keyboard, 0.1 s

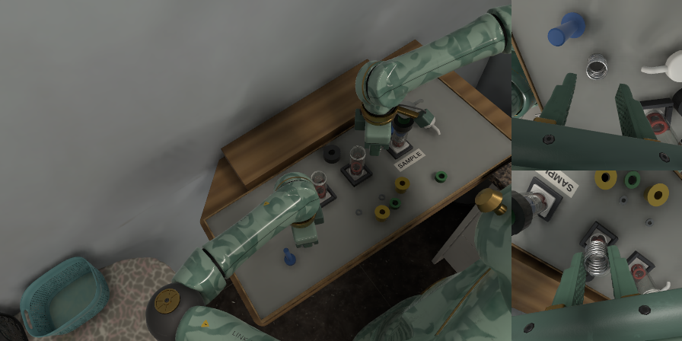R 116 803 457, 1 100 -1, -16 -1 -99, 26. L -56 895 294, 0 100 0, -16 0 99, 45. Base. Camera 978, -17 87 45, 98 19 0

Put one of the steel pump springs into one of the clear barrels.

R> a8 f4 w1 x4 L> a1 f2 s1
